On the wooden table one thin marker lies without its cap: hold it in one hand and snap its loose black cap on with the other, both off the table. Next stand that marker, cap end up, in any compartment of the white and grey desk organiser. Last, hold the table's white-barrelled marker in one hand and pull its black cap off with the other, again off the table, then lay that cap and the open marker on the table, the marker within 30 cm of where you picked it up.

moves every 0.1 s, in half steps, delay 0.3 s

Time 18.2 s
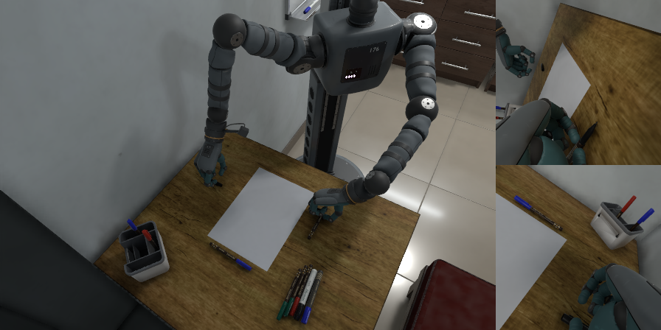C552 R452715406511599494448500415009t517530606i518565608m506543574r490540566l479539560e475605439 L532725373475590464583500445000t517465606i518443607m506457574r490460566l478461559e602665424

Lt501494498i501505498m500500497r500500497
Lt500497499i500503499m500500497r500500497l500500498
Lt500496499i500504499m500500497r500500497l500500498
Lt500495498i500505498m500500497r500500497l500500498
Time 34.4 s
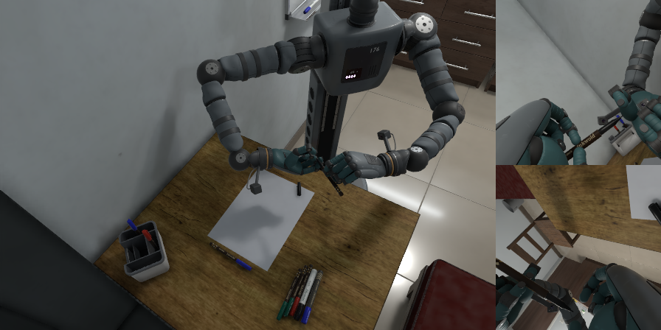C552 R530674396588453511547588504015t518526606i517568608m506544574r490540566l479539559e457641446 L531674374421558480558581506000t518464606i519445607m507455563r490457556l478458551e626678430

Rt499502500i500498500 L547490476
Rt500502500i501497499 L553488474
Rt500506499i501494498m500500498r500500498l500500498 L549490477
Rt500499500i500499500m500500501r500500501l501500500 L540492481
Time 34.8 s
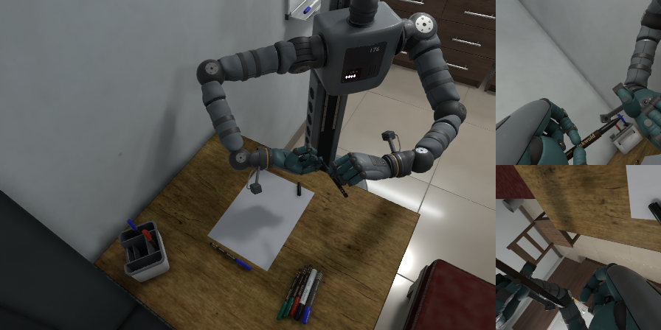C552 R530674396588453511547588504012t518528606i518566607m506544574r490540566l479539559e457641445 L536673371421558480558581506000t518464606i519445607m507455563r490457556l478458551e628676430

Rt500503499i500497499m500500499r500500499l501500499 L522494490
Rt500498501i499503502m500500502r500500501l500500501
hold
hold
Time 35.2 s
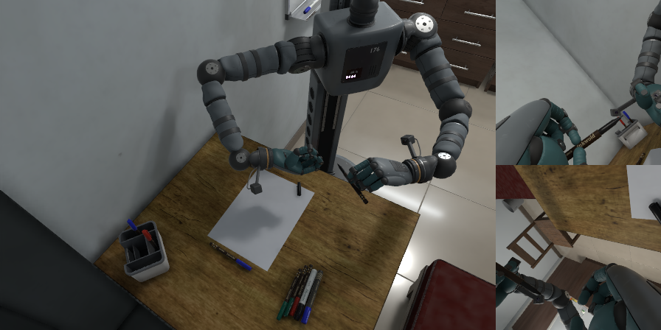C552 R530674396588453512547588504008t517530605i518563607m507544574r490540565l479539559e457641446 L545671366421558481558581506000t518464606i519445607m507455563r490457556l478458551e630674430

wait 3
R502498506501500502500
R500500507504500502500
R501500509508498502500
R501500509511498502500e500500500
